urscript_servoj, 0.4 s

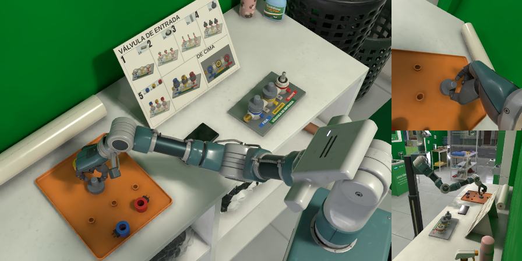R joints 42 15 -25 72 34 -69 -9, 686 -99 961, 1 0 -100, 89 45 1, 19, tips 15 23 124, 15 71 125, 6 43 74, -10 40 66, -22 39 60. Torso joints 811. Base. Camera 147 392 2127, 23 -54 -81, -91 -41 1
servoj([0.7406, 0.2705, -0.4331, 1.2650, 0.5939, -1.2123, -0.1495])
rq_move(204)
set_thumb([0.015, 0.023, 0.124])
set_index([0.015, 0.071, 0.125])
set_middle([0.006, 0.043, 0.074])
set_ring([-0.010, 0.040, 0.066])
set_little([-0.022, 0.039, 0.060])
set_torso([0.811])
set_base([0.000, 0.000, 0.0000])

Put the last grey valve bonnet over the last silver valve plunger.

servoj([0.7281, 0.2662, -0.4368, 1.2618, 0.5874, -1.1969, -0.1486])
rq_move(202)
set_index([0.016, 0.071, 0.125])
set_middle([0.007, 0.043, 0.074])
set_ring([-0.010, 0.040, 0.067])
set_little([-0.021, 0.039, 0.060])
set_base([0.000, 0.000, -0.0003])
